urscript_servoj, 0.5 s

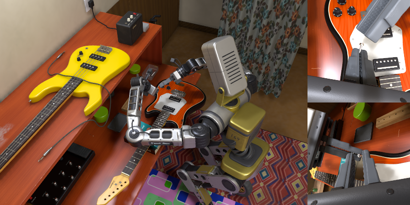R joints 71 41 -64 121 -115 46 -116, 451 24 186, 43 79 -43, 48 -60 -63, 14. L joints 83 42 -67 97 -70 76 -37, 458 65 165, -1 -63 -77, -100 3 -1, 2. Torso joints 222. Base. Camera -360 962 1368, 47 -50 -73, -75 -66 -3
servoj([1.2430, 0.7121, -1.1250, 2.1165, -2.0011, 0.8010, -2.0186]) # right
rq_move(222) # right
servoj([1.4500, 0.7276, -1.1730, 1.6979, -1.2220, 1.3328, -0.6400]) # left
rq_move(251) # left
set_torso([0.222])
set_base([0.000, 0.000, 0.0000])

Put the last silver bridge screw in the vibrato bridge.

servoj([1.2361, 0.6581, -1.1441, 2.0728, -2.0432, 0.7962, -2.0110]) # right
rq_move(254) # left
set_base([0.000, 0.000, 0.0002])
